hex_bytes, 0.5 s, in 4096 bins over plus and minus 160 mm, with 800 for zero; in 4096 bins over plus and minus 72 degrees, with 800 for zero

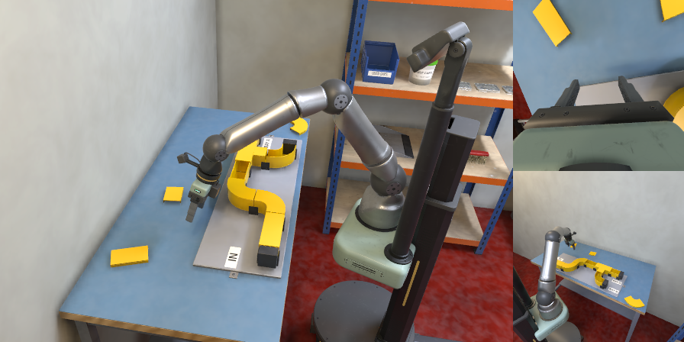R -157 867 1018, -30 95 -7, 27 15 95, 74. Base. Camera 980, 2 58 82, 100 -3 0

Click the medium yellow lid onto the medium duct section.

C6A400A3E84F8F55FF547800800800
